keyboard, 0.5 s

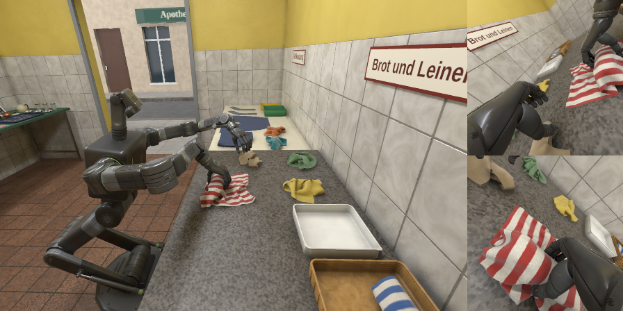R -83 568 940, -4 100 0, 100 4 3, 56, tips 17 2 124, 21 74 125, 4 72 126, -12 70 122, -28 68 109. L 31 499 1174, 21 91 -35, -48 41 78, 50, tips 15 -14 125, 21 -79 125, 4 -79 125, -13 -80 122, -28 -81 109. Base. Camera 604, -1 41 91, 100 3 0

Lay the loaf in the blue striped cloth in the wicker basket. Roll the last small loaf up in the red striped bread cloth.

R> a2 f6 l2 x15
